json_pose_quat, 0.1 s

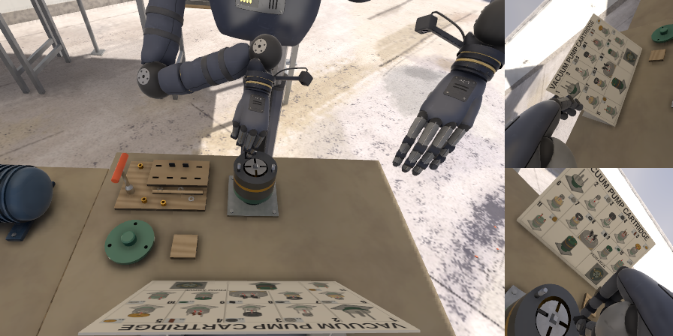R 406 59 1025, 13 -15 -98, 97 20 10, 0, tips 15 38 125, 16 54 126, 7 44 68, -10 41 61, -21 41 54. L 421 371 1150, 1 0 -100, -91 42 0, 96, tips 15 26 114, 21 -121 115, 4 -121 116, -12 -122 112, -28 -117 93. Base. Camera 864 145 1490, -65 -11 -75, -23 97 6
{"right": {"position": [0.406, 0.059, 1.025], "rotation": [0.100, 0.632, 0.768, -0.016], "gripper": 0.000, "thumb": [0.015, 0.038, 0.125], "index": [0.016, 0.054, 0.126], "middle": [0.007, 0.044, 0.068], "ring": [-0.010, 0.041, 0.061], "little": [-0.021, 0.041, 0.054]}, "left": {"position": [0.421, 0.371, 1.150], "rotation": [0.003, -0.538, 0.843, -0.001], "gripper": 0.096, "thumb": [0.015, 0.026, 0.114], "index": [0.021, -0.121, 0.115], "middle": [0.004, -0.121, 0.116], "ring": [-0.012, -0.122, 0.112], "little": [-0.028, -0.117, 0.093]}, "base": [0.000, 0.000, 0.000]}

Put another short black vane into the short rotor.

{"right": {"position": [0.406, 0.058, 1.016], "rotation": [0.099, 0.632, 0.768, -0.015], "thumb": [0.016, 0.043, 0.123], "index": [0.017, 0.048, 0.124], "middle": [0.006, 0.044, 0.068]}, "left": {"position": [0.421, 0.370, 1.150], "thumb": [0.015, 0.027, 0.115], "little": [-0.029, -0.118, 0.092]}}
